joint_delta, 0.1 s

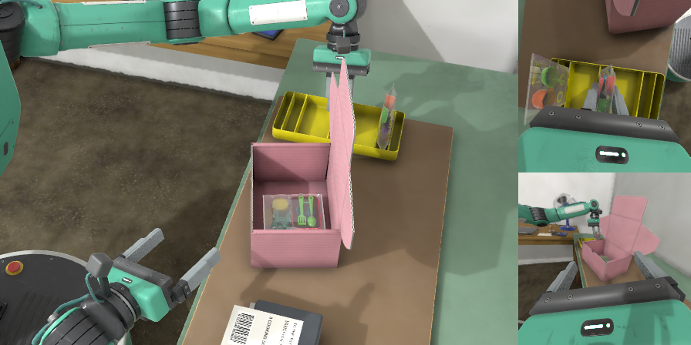R joints 24 29 -5 125 -95 61 -43, 547 -135 215, 43 90 -7, 86 -39 32, 110. L joints 69 40 -42 61 83 -100 -82, 738 367 92, 6 -44 -90, -99 9 -11, 25. Torso joints 493. Base. Camera 765 -696 1022, -12 67 -74, 98 19 1

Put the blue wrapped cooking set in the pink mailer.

L505501501503501493504494 B500500500
